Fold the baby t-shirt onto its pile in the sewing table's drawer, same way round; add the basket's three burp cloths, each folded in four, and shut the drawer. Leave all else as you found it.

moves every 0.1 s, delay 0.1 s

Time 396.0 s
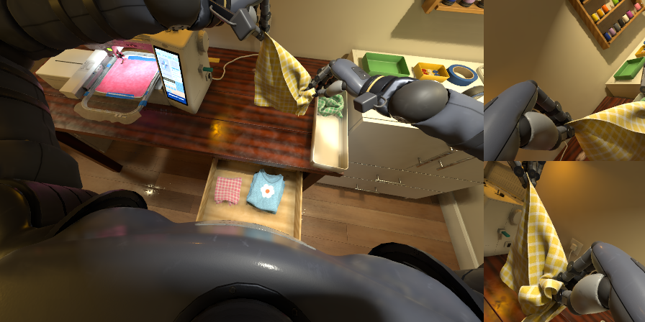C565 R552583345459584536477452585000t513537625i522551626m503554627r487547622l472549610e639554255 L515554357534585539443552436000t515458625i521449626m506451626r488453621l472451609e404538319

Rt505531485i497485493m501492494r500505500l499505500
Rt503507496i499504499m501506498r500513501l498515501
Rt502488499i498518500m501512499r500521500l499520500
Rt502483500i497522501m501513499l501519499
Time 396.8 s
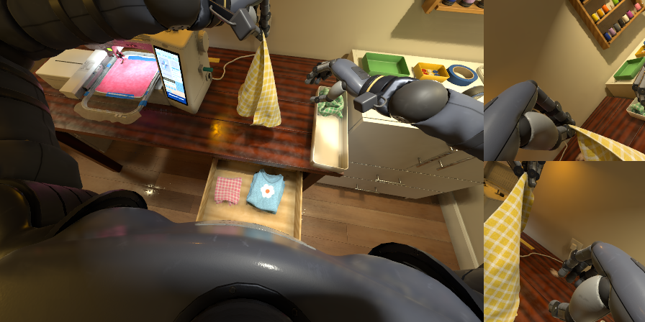C565 R553583345459584536477452585036t515521624i521572625m504572625r488569621l472573609e639554255 L515554357535585539443552436000t515458625i521449626m506451626r488453621l472451609e404538319

hold
R500502499499501502500
R500504499499502504500
R500506498498503506500
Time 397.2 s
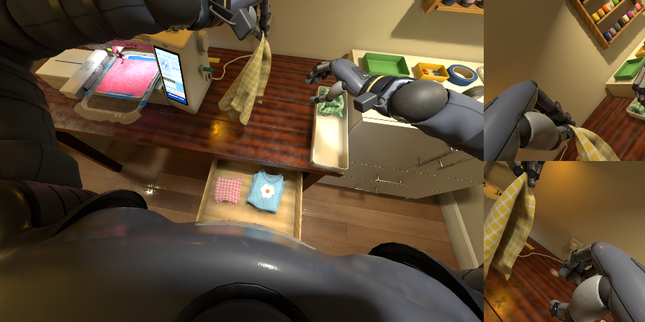C565 R552583345458584536478452585034t515522624i521571625m504571625r487572622l473574609e639555255 L515554357535585539443552436000t515458625i521449626m506451626r488453621l472451609e404538319

R500509498497504508500
R500511497497505510500
R500512497496506511500
R500513497496507512500
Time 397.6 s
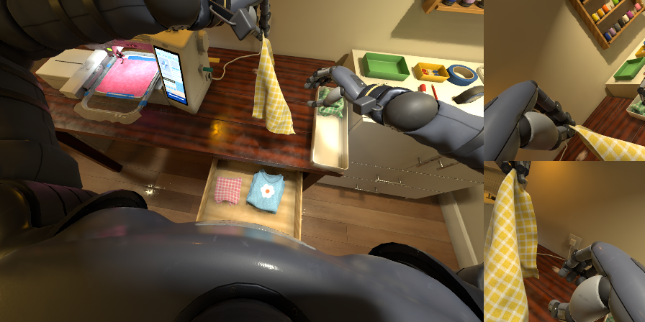C565 R552587344451579536489454588034t515522624i521571625m504571625r487572622l473574609e639559253 L515554357535585539443552436000t515458625i521449626m506451626r488453621l472451609e404538319

R500514497496507513500
R500514496496507513500
R500514496496507512500
R499514496496506512500e498513493
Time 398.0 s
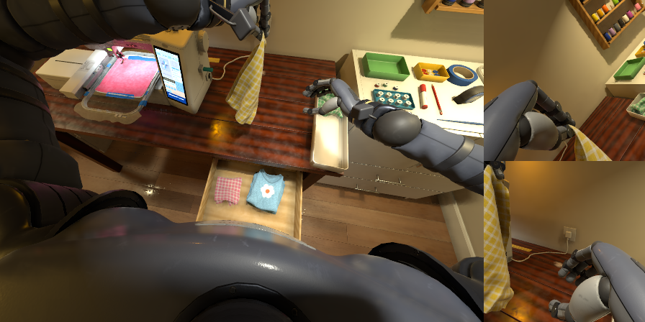C565 R552592343440571536507459591034t515522624i521571625m504571625r487572622l473574609e639566249 L515554357535585539443552436000t515458625i521449626m506451626r488453621l472451609e404538319

R499514497496506512500
R500514497495507512500
R500514496495507513500
R500514496496507513500
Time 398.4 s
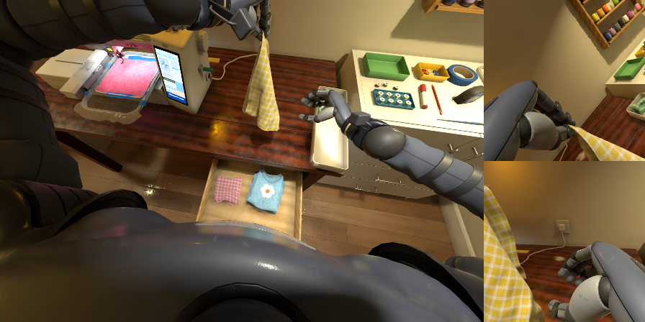C565 R551598341431562538523469592034t515522624i521571625m504571625r487572622l473574609e638573246 L515554357535585539443552436000t515458625i521449626m506451626r488453621l472451609e404538319

R499514497496507512500
R499514497496507512500
R499514496496507512500
R499514496496507512500
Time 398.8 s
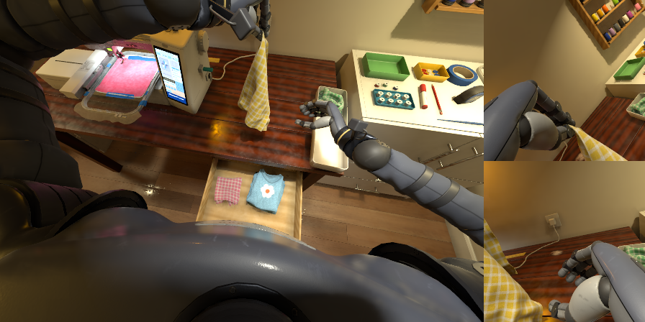C565 R551604340425550542537480591034t515522624i521571625m504571625r487572622l473574609e635582241 L515554357535585539443552436000t515458625i521449626m506451626r488453621l472451609e404538319

R499514496496506512500
R499512497496505511500
R499510497497505509500
R499507498498504507500
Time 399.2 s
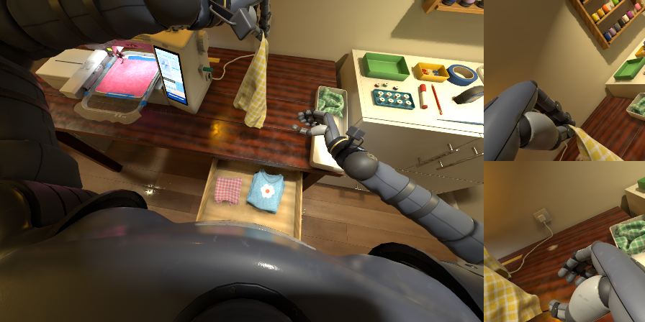C565 R550609339420539546548494587034t515522624i521571625m504571625r487572622l473574609e631590236 L515554357535585539443552436000t515458625i521449626m506451626r488453621l472451609e404538319

R499505499499503505500
R500503499499501502500
hold
hold
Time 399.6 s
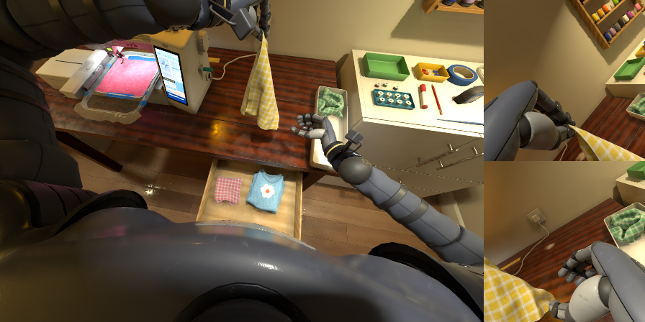C565 R550612338420534549552500585034t515522624i521571625m504571625r487572622l473574609e628594233 L515554357535585539443552436000t515458625i521449626m506451626r488453621l472451609e404538319

hold
hold
hold
hold
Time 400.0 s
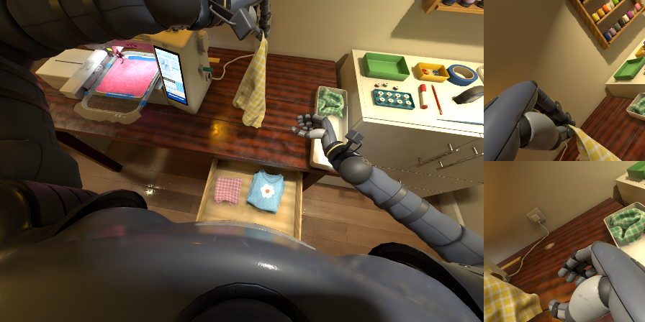C565 R550612338420534549552500585034t515522624i521571625m504571625r487572622l473574609e628593233 L515554357535585539443552436000t515458625i521449626m506451626r488453621l472451609e404538319

hold
hold
hold
hold
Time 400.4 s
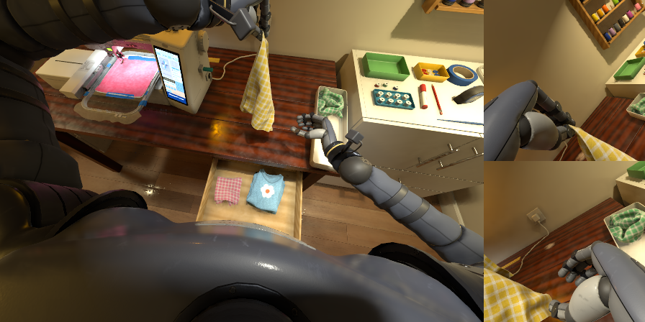C565 R550612338420534549552500585034t515522624i521571625m504571625r487572622l473574609e628593233 L515554357535585539443552436000t515458625i521449626m506451626r488453621l472451609e404538319

hold
hold
hold
hold
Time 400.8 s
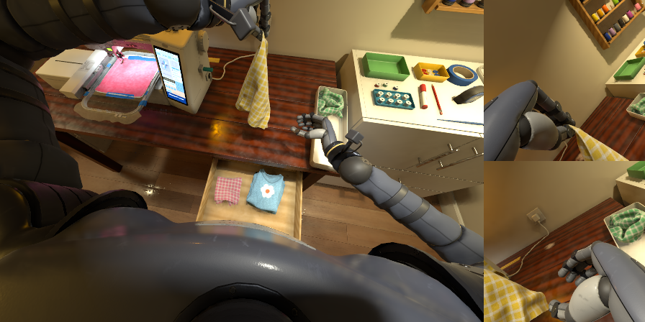C565 R550612338420534549552500585034t515522624i521571625m504571625r487572622l473574609e628593233 L515554357535585539443552436000t515458625i521449626m506451626r488453621l472451609e404538319

hold
hold
hold
hold
